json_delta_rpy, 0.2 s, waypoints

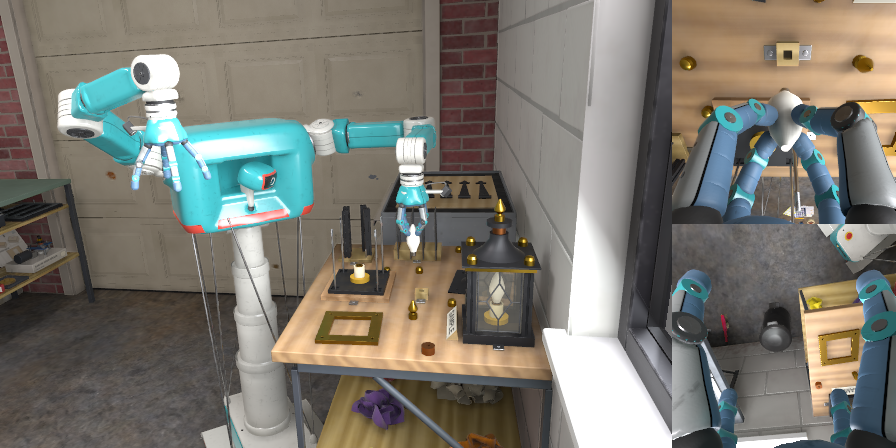R 516 -266 422, 0 0 -100, 0 100 0, 126, tips 0 -73 123, 72 0 123, 0 72 123, -72 0 123. L 491 331 192, 0 1 -100, 99 15 0, 20, tips 0 17 122, 16 0 123, 0 -16 123, -17 0 122. Base. Camera 1648 -391 645, -88 38 -30, 41 91 -6

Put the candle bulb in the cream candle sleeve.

{"right": {"position": {"x": 0.1, "y": -0.1, "z": 0.0}, "rotation": {"roll": 0.0, "pitch": -0.1, "yaw": 0.0}}, "left": {"position": {"x": -16.0, "y": -13.1, "z": 20.2}, "rotation": {"roll": 0.0, "pitch": 0.0, "yaw": 8.0}, "grip": 0.04, "thumb": {"thumb_x": 0.0, "thumb_y": -14.8, "thumb_z": -8.1}, "index": {"index_x": -23.0, "index_y": 0.0, "index_z": -14.2}, "middle": {"middle_x": 0.0, "middle_y": 22.9, "middle_z": -13.9}, "ring": {"ring_x": 21.9, "ring_y": 0.0, "ring_z": -12.9}}, "base": {"forward": 0.1, "left": 0.0, "turn_left": 0.0}}
